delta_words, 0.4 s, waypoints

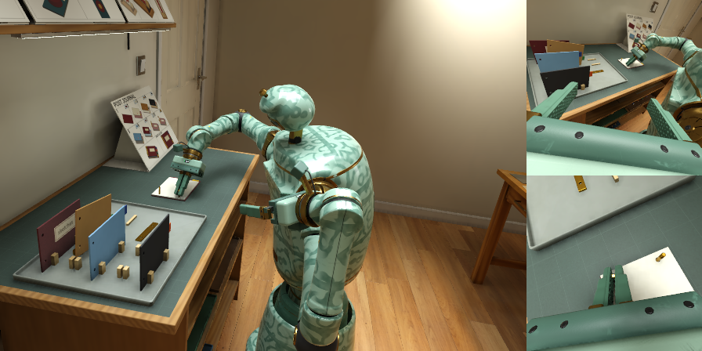R -230 604 1296, -21 79 -57, -94 1 35, 5. L 48 387 816, -63 32 71, 75 -1 66, 110. Base. Camera 632, 4 37 93, 99 -11 0

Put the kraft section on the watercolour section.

R tipaway 0 open 20 L right 0 B500500500
